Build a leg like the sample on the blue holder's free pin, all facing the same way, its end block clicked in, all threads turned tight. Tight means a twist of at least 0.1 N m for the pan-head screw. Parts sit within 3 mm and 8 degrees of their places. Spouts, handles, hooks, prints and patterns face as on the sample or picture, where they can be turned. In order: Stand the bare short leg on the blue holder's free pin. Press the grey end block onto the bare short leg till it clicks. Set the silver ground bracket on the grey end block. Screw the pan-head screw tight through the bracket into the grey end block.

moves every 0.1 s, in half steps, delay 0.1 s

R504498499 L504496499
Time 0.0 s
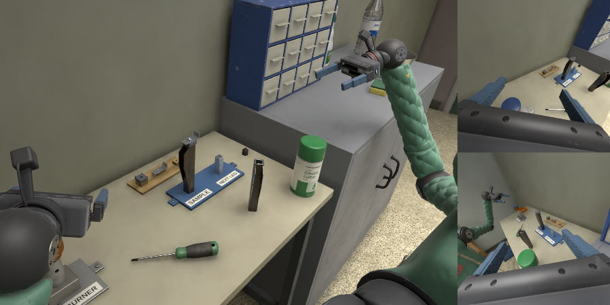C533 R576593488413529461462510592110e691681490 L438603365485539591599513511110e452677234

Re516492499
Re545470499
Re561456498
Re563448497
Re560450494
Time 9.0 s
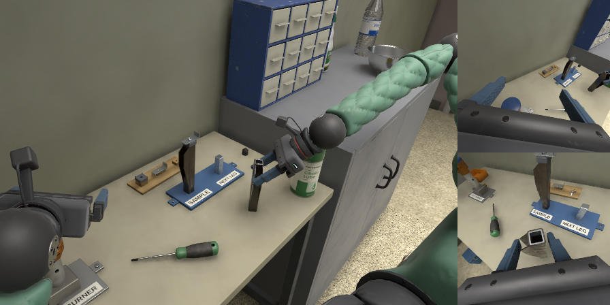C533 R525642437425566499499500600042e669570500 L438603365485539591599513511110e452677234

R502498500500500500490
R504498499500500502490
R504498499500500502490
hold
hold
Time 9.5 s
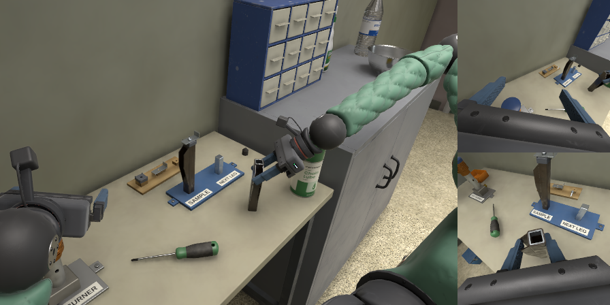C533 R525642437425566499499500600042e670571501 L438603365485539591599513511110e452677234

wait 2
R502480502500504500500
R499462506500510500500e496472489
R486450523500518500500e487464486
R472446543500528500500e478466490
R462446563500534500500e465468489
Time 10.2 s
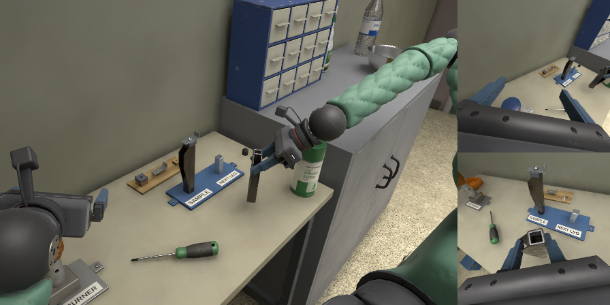C533 R522633442426566509512500599042e668564498 L438603365485539591599513511110e452677234

R454454575500536500500e458472492
R453456577500538502500e451474492
R454458575502538502500e447474492
R454464577502538502500e441478492
R453472577500538500500e438484494
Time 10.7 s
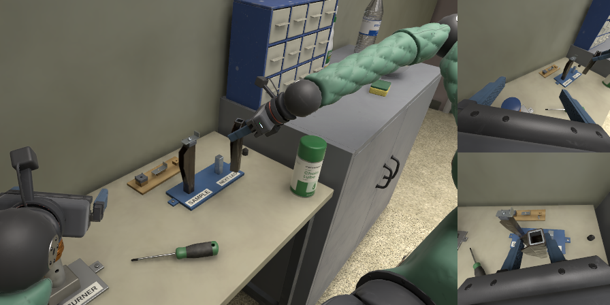C533 R508622463434566534546500589042e656556495 L438603365485539591599513511110e452677234

R459488570500532500500e438492496
R467500556502526502500e445498499
R481504537502518502500e459502500
R492502520500510500500e474504501
R498500511
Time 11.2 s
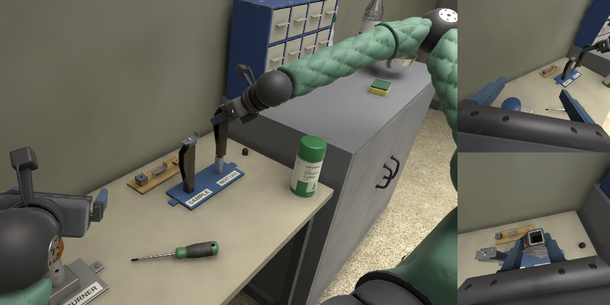C533 R500622476442566548564500577042e646555494 L438603365485539591599513511110e452677234

R501500504500502500500
hold
hold
R502496498
hold
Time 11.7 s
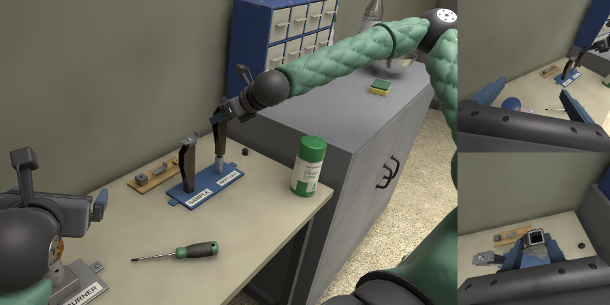C533 R499622477443566548565500576042e645555494 L438603365485539591599513511110e452677234

hold
hold
R504504499500500502500
R504510497
R504512497
R502508500
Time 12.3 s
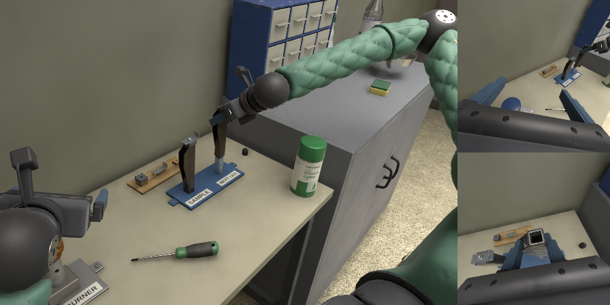C533 R499624477443566548565500576042e645556495 L438603365485539591599513511110e452677234

R502506500
hold
R504498499
hold
hold
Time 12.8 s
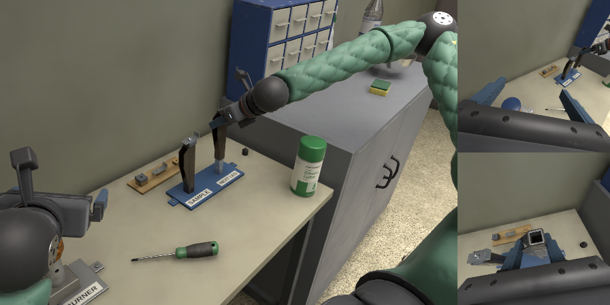C533 R499626477443566548565500576042e645557495 L438603365485539591599513511110e452677234

hold
R502514500
R502532500e484518509
R502540500e482520510
R504540499e482522510
R504536499e482524510
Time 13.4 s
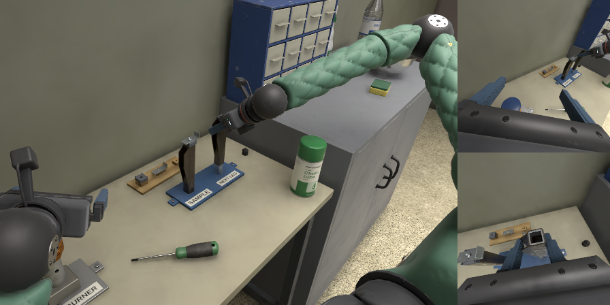C533 R499633477443566548565500576042e642561497 L438603365485539591599513511110e452677234

R504528499e486520509
R504516499
R504508499
hold
R502500500500498500500
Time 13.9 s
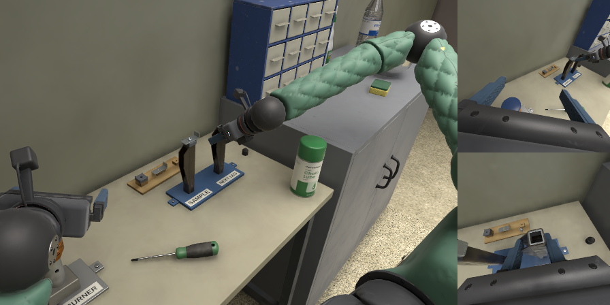C533 R499639477442566549565500576042e641564498 L438603365485539591599513511110e452677234

hold
R504496499
hold
hold
R502496500500500500526
hold
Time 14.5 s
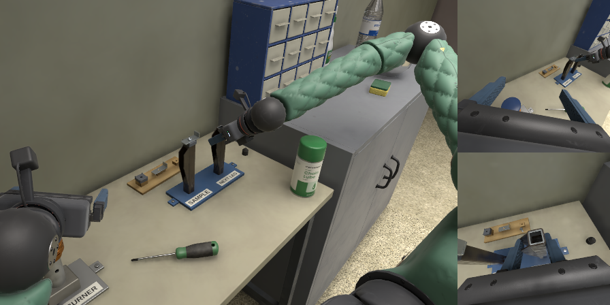C533 R499640477442566548564500577042e641564499 L438603365485539591599513511110e452677234

hold
hold
hold
hold
hold
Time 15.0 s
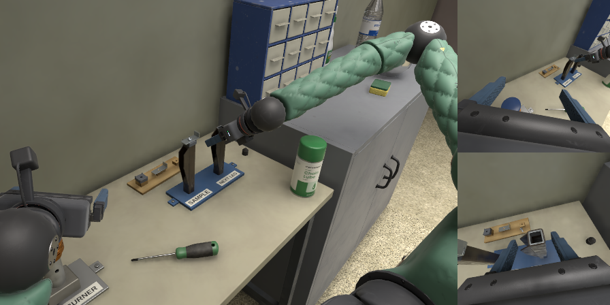C533 R499639477442566548564500577068e641564499 L438603365485539591599513511110e452677234

hold
R514482489 L504508518498504500460
R529462480e514480491 L506520540496510499460
R545444470500496502500e538468486 L509534563493516497460
R560434463500492502500 L512544577489522496460
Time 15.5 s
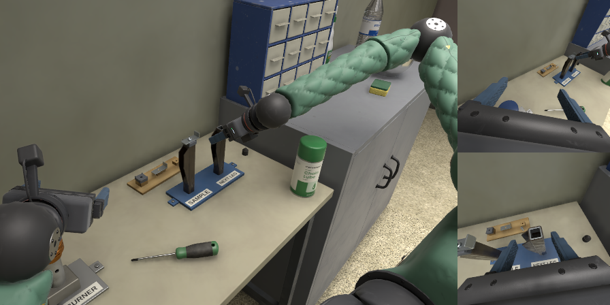C533 R505633473441566547563500578068e647559497 L439608373492541591599512503080e449673235

R577436468502490500500 L511550585489524496466
R587446476502488500500e596490489 L510550588489522498500
R590452480500486502500e605496487 L510550588487524498500
R590454482500488502500e607502484 L511548585487524498500
R572462485500490500500 L508540570492518500500
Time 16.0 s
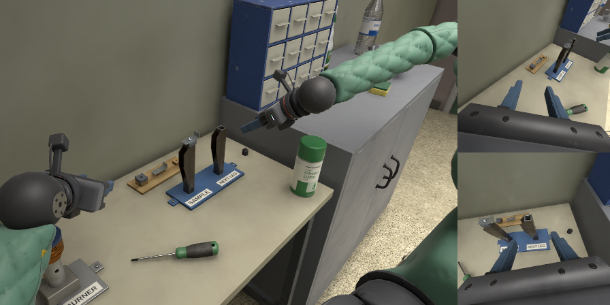C533 R527618466435564542554500584068e675556493 L441622397513552585598508480046e438647237

R554472487500492500500 L505532554494514499500
R543478489500494500500 L503526544494512499500
R537482492500496500500 L503524542494512501500
R527486494500496500500 L505526546494514501500e484328534
R518490496 L508526549494514501500e485338556
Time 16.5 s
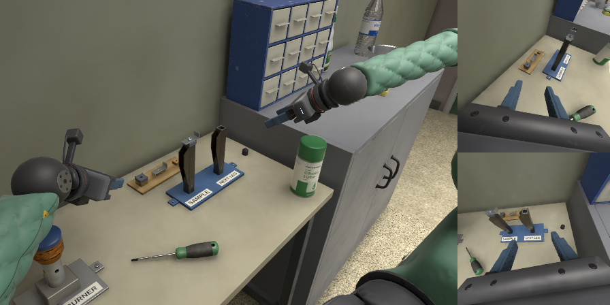C533 R538613464433564538549500587068e690559490 L441631411524556579594507467046e432610242

R512492498 L508528549492512500500e486360572
R508494498 L505532556492514502500e486368593
L505538564492518502500e484378613
L509542572490520502500e484398630
L508546580488522502500e483418648
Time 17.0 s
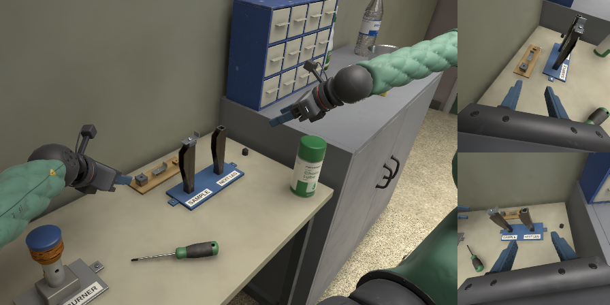C533 R539612463433564538549500587068e692558489 L442641428535563569588504452046e429576268

L509550584488524502500e488432660
L509550586491524504500e492450661
L508544578491520504500
L507536564493518504500
L505524544495512503500
